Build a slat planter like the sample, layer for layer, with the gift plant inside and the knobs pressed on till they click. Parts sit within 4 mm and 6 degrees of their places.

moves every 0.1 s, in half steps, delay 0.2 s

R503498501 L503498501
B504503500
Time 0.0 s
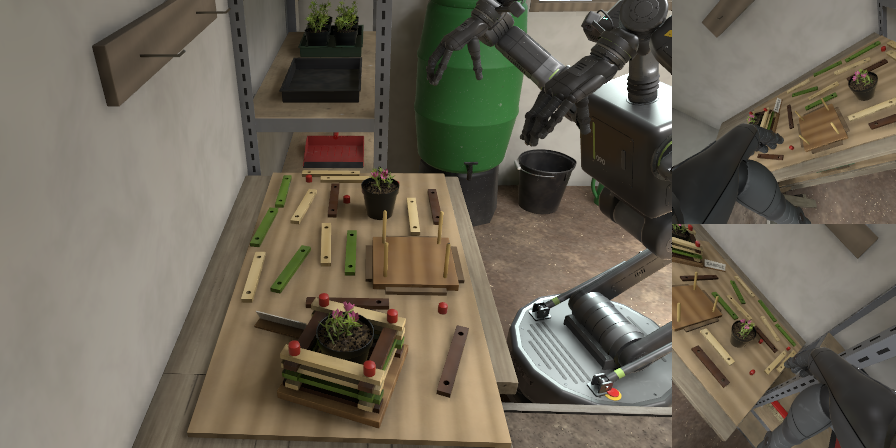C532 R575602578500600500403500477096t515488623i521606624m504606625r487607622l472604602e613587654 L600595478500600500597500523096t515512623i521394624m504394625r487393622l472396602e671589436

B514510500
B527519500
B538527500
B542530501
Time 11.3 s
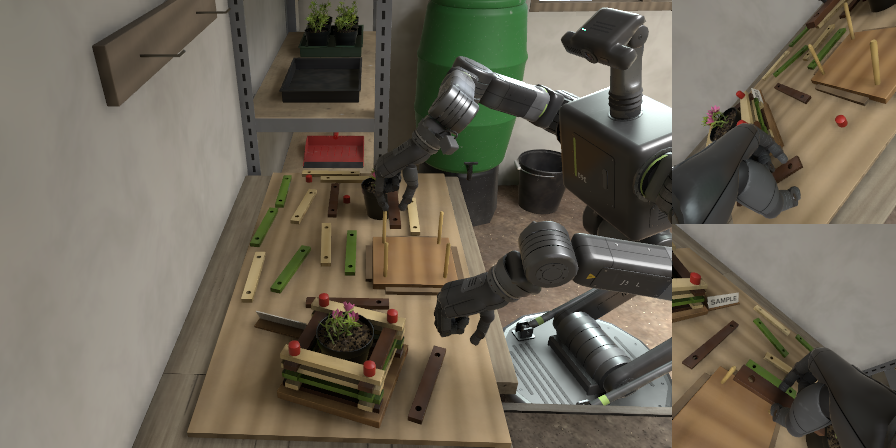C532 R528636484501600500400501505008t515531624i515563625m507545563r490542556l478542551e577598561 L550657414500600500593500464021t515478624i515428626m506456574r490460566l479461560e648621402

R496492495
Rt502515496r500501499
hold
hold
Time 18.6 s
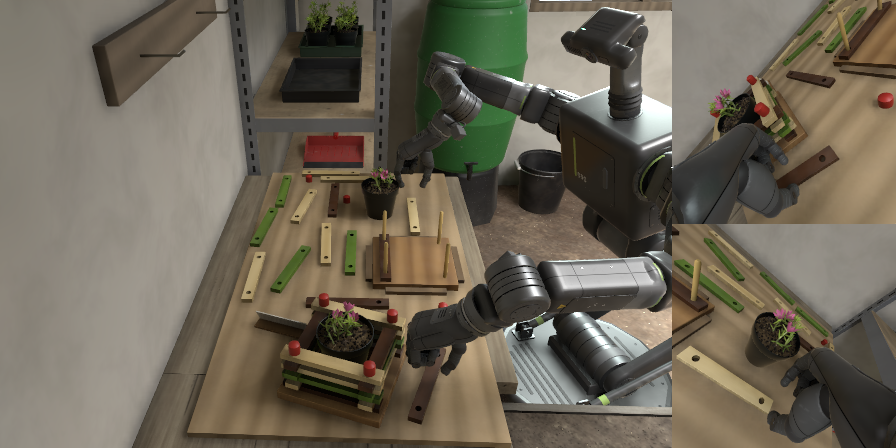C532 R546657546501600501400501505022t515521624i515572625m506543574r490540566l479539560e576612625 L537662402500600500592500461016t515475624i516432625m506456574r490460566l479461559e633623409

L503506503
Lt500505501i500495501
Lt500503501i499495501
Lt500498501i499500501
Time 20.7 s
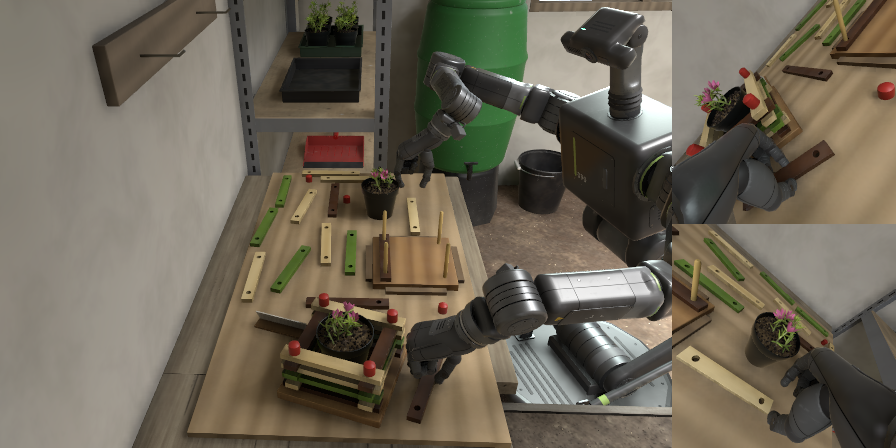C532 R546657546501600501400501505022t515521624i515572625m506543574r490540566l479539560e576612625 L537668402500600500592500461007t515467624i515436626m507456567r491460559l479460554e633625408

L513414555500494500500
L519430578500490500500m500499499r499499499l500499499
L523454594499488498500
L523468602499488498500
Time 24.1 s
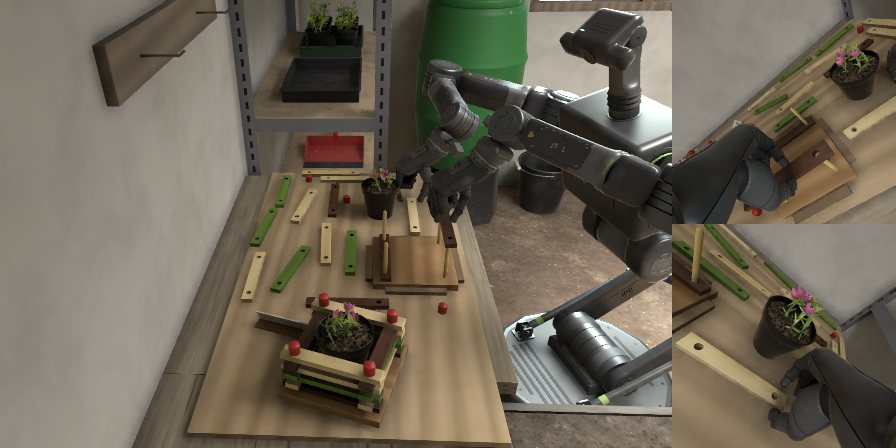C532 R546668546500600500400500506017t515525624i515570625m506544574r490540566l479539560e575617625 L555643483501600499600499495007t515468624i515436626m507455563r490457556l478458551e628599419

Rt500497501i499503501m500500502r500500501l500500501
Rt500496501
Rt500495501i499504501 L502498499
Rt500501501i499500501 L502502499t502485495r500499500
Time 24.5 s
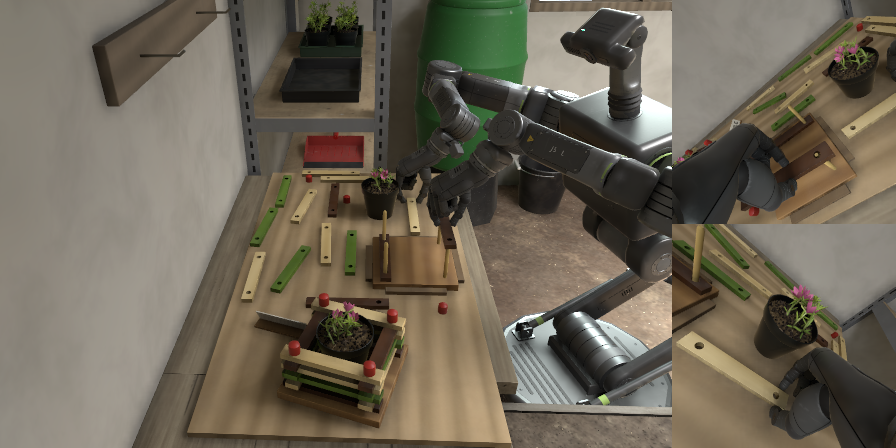C532 R546668546500600499400500506013t515527624i516567625m506543574r490540566l478539559e575618625 L555645483500600499600500495007t515468624i515436626m507455563r490457556l478458551e627600418

R503500501t500503500i500497500 L502524499t502486496i503517495
R503498501t500505500i500496500 L502548499t501487496i502516495e496516495
Rt500506500i500495500 L503564501i502515495
Ri500495500 L503566501t501488496
R503500501t500502499i500497499 L503558501
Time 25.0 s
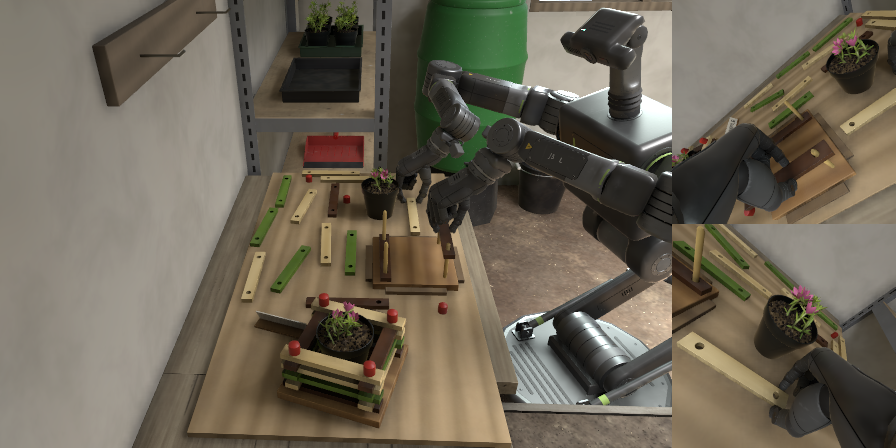C532 R546668546500600499400500506011t515529624i515566625m506543575r490540566l478539559e575617625 L555650483500600499600499495007t515468624i515436626m507455563r490457556l478458551e627602418

R503502501t501506498i501492498m500500498r500500499l501500499 L503542501
Rt501511496i502488496m500500497r500500497l501500497 L503522501i502514496
Ri502488496m500500497 L503506501
Rt501511497i502487496m500500497r500500497l501500497
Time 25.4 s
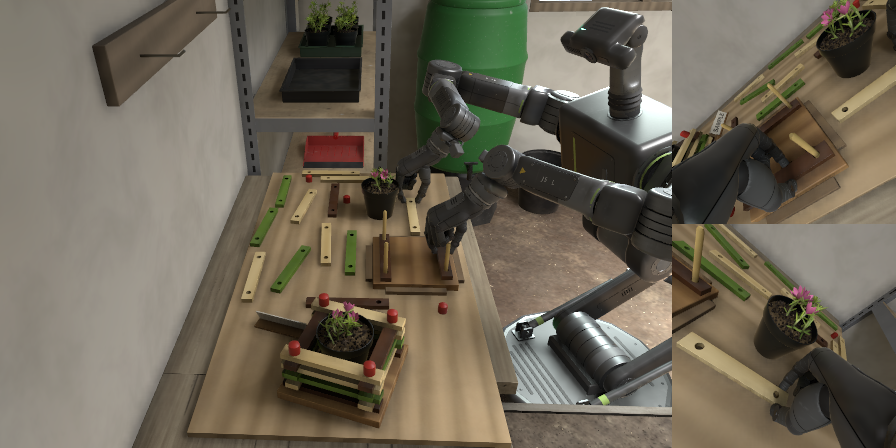C532 R546668546500600500400500506008t515531624i515565626m507544574r490540566l479539559e575617625 L555663483500600499600500495008t515469624i515437625m507455563r490457556l478458551e625608417

R503502501m500500497r500500497
Rm500500497r500500497l501501498
Rm500500497r500500497l500500498
R503496501 Lt501491498i501510497
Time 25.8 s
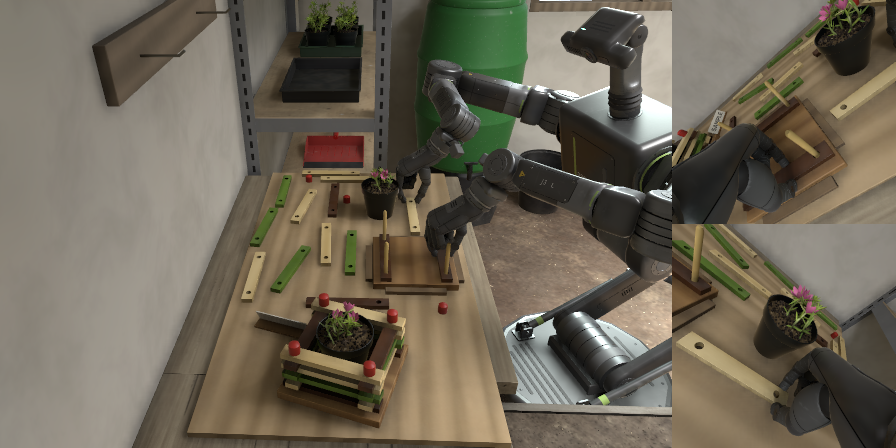C532 R546668546500600500400500506007t515532624i516564625m507544570r490540562l479539556e575617625 L555664483500600499600500495008t515469624i515437625m507455563r490457556l478458551e625608417

R503468501m500500497r500501497l500500498 L502498499t500497499i500503499
R507436502 Lt500501500i500499500
R528418513t501512497m500500497 Lt500501500i500498500
R550426527r499501499l500501499 Lt500501500i500498500
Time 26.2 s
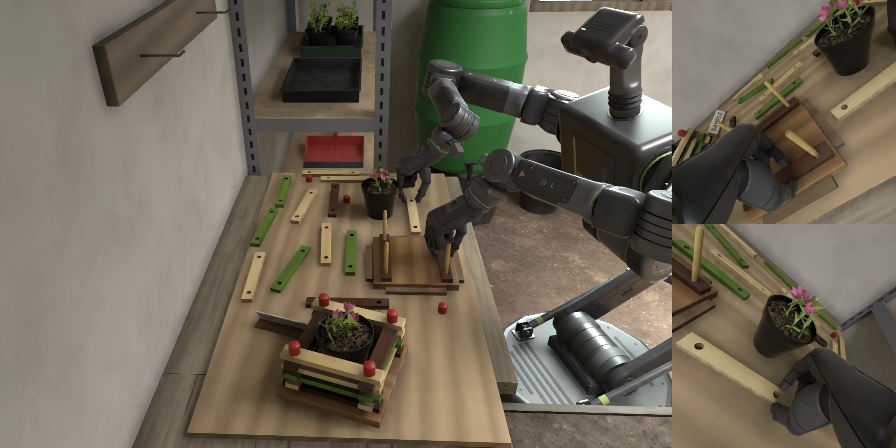C532 R546666546500600500400500506007t515532624i516564625m507544567r491540559l479539553e575616625 L555664483500600499600500495009t515470624i515437625m507455563r490457556l478458551e625608417

R555476529 Lt500502500i500498500
R547530526500498500500m500501499r499501499l500501499 L501496502t500505500i500495500m500500502r500501501l500501501
R529556515e504524518 Lt500507500i500493500m500501505r500501502
R510554505e498522505 L500490500i500495500m500500506r500502506l501502505e503492503
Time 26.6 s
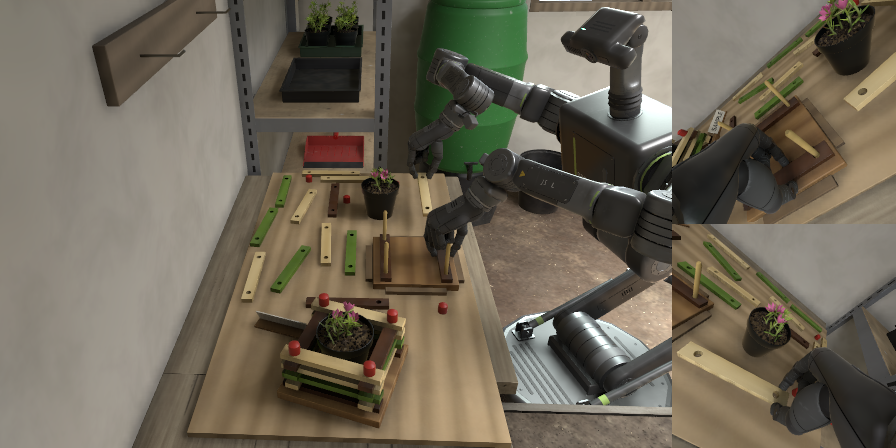C532 R555653551500600500400500506007t515532624i516564625m507544564r490542557l479540552e579611629 L555664483500600499600500495012t515471624i515434625m507455563r490457556l478458551e625608417

R503546501e496520501 L501470502m500500506r500501504l501501504
R502538499 L501444508m500500505r500501506
R503522501 L500428523m500501504r500501505l501501503
L496418537r500501503
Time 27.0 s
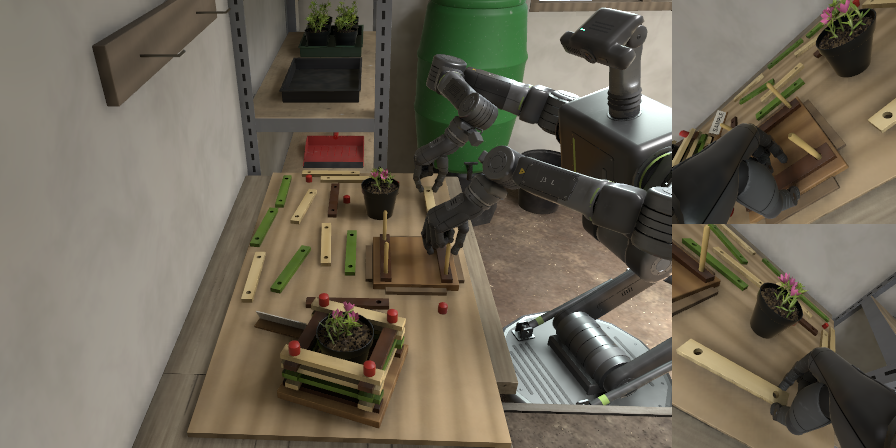C532 R558665553500600500400500505008t515532624i516564625m507545563r490542556l478541551e579616631 L555661483500600499600500495021t514478624i515428625m507456569r490459561l479460555e626606417

L495420553m499500502r500500502l500501502e479454542
L493426564l500500502e472454552
L493430570m500500501e471456557
L492434568e473462556
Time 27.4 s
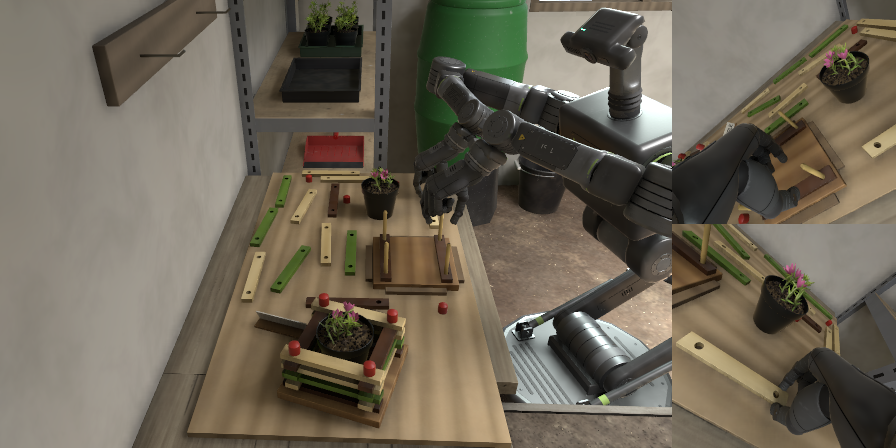C532 R558668553500600499400500505007t515532624i516564625m507545563r490542556l478541551e579617631 L554645490500600499600500495021t514478624i515428625m506457574r490460565l479461558e623598423

L495442559503500501500e479468550
L496454544
L498476524
L500490506
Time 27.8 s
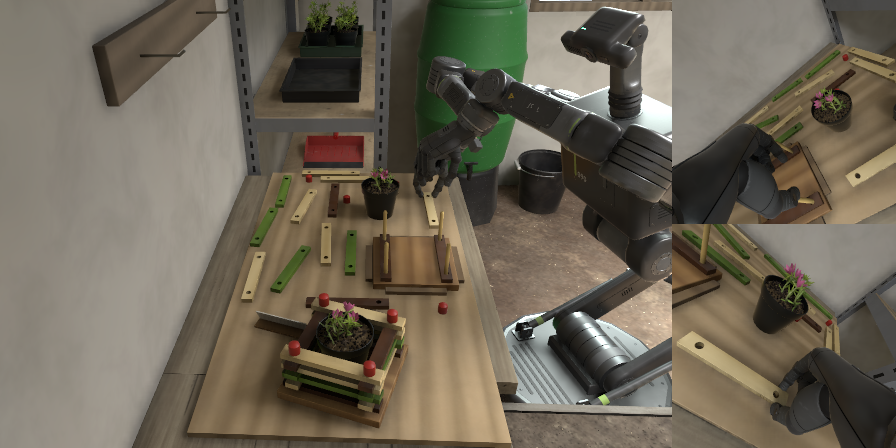C532 R558668553500600499400500505008t516532624i516564625m507545563r490542556l478541551e579617631 L552631505500600500600500495021t514478624i515428625m506457574r490460566l479461559e617589435

hold
hold
R502500499
hold
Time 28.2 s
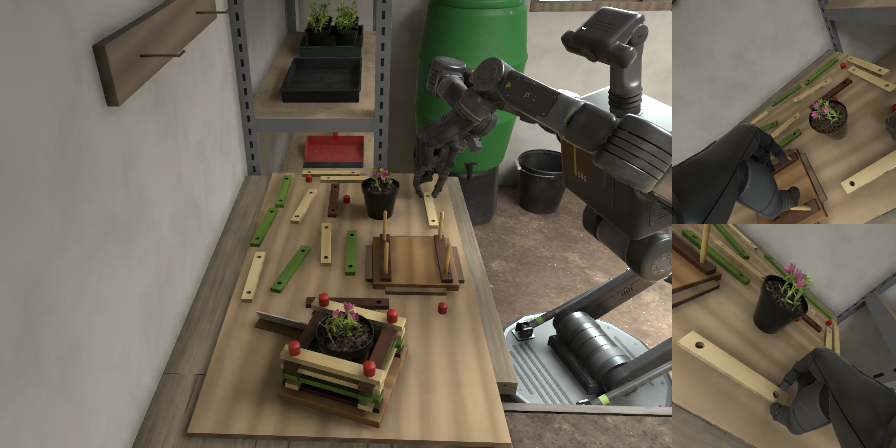C532 R558668553500600499400500505008t516532624i516564625m507545563r490542556l478541551e579617631 L551628508500600500600500495021t514478624i515428625m506457574r490460566l479461559e616588438

Rt500506498i501494498
R502498499t500501500i500499500
Rt500499500i500501500
Rt500498500i500502500
Rt500498500i500502500
Rt500497500i500503500
R502496499t500490500i500508500m500499504r500498502l500499503
Rt500489500i500509500m500499507r500498506
R497480503500502500500t499493500i499505500m500499507l501498504
